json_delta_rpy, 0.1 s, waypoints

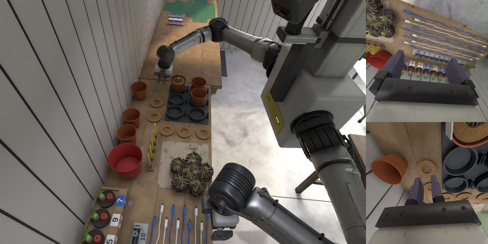R 564 -393 149, 13 -1 -99, -99 9 -13, 20. L 386 428 376, 0 0 -100, 0 100 0, 94. Base. Camera 512 605 956, -6 -65 -76, -100 2 6

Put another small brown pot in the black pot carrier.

{"right": {"position": {"x": 75.4, "y": -8.9, "z": -19.0}, "rotation": {"roll": -0.3, "pitch": -0.3, "yaw": -0.1}}, "left": {"position": {"x": 0.0, "y": 0.2, "z": 0.5}}, "base": {"forward": 0.0, "left": -0.4, "turn_left": 0.1}}
